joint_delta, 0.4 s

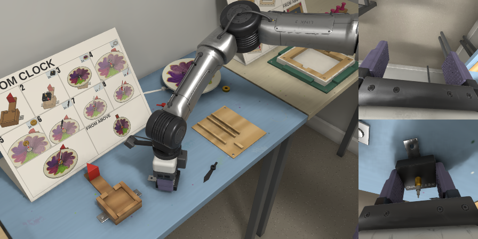R joints 73 70 -97 84 87 -67 67, 483 -527 21, -1 1 -100, -79 -61 0, 55. L joints 92 12 -82 101 94 -98 89, 447 -40 263, 0 0 -100, 0 -100 0, 94. Torso joints 364. Base. Camera 880 -57 798, -50 -54 -68, -74 68 1

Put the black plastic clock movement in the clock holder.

R564469497442529443535490 L501500501499501499499500 T499 B500500500
